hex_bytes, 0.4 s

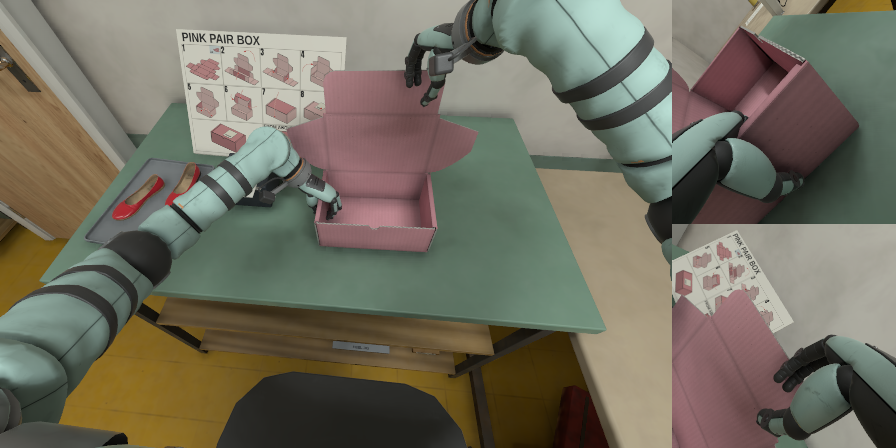R 126 241 427, -4 98 20, -32 -20 93, 29, tips 12 18 104, 18 61 105, 4 60 105. L -32 537 413, 0 100 0, -100 0 10, 5, tips 13 -31 104, 17 -48 104, 4 -49 104. Base. Head 6 50. Camera 1408, -1 81 58, 100 1 0

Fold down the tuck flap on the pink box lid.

895A8A70A792785B1FA288008008008008008008008008007FD80E803800800800FFF800800800800800800800800800800800800800800
